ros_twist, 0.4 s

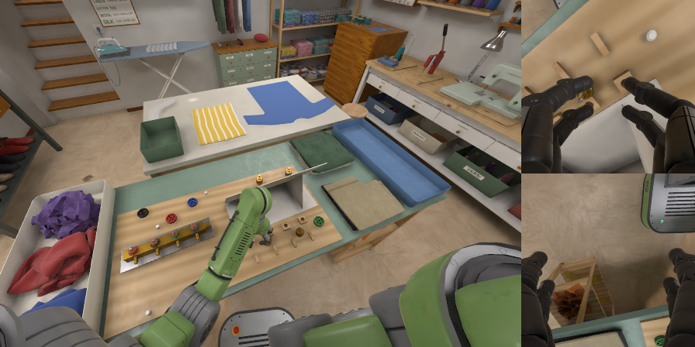R 106 -497 158, 0 0 -100, 0 100 0, 126, tips 18 -74 147, 18 74 147, -18 74 147, -18 -74 147. L 400 -21 109, 0 1 -100, 35 94 1, 32, tips 18 24 147, 18 -24 147, -18 -25 146, -18 25 146. Base. Camera 108 -9 825, 64 -7 -76, -10 -99 0

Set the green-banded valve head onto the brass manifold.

right_twist: {linear: {x: 0.001, y: -0.002, z: -0.001}, angular: {x: 0.00, y: 0.00, z: 0.00}}
right_gripper: {position: 0.126}
right_thumb: {thumb_x: 0.000, thumb_y: 0.000, thumb_z: 0.000}
right_index: {index_x: 0.000, index_y: 0.000, index_z: 0.000}
right_middle: {middle_x: 0.000, middle_y: 0.000, middle_z: 0.000}
right_ring: {ring_x: 0.000, ring_y: 0.000, ring_z: 0.000}
left_twist: {linear: {x: 0.020, y: -0.110, z: -0.033}, angular: {x: 0.01, y: 0.00, z: 0.36}}
left_gripper: {position: 0.032}
left_thumb: {thumb_x: 0.000, thumb_y: 0.000, thumb_z: 0.000}
left_index: {index_x: 0.000, index_y: 0.000, index_z: 0.000}
left_middle: {middle_x: 0.000, middle_y: 0.000, middle_z: 0.000}
left_ring: {ring_x: 0.000, ring_y: 0.000, ring_z: 0.000}
cmd_vel: {linear: {x: 0.000, y: 0.000}, angular: {z: 0.000}}
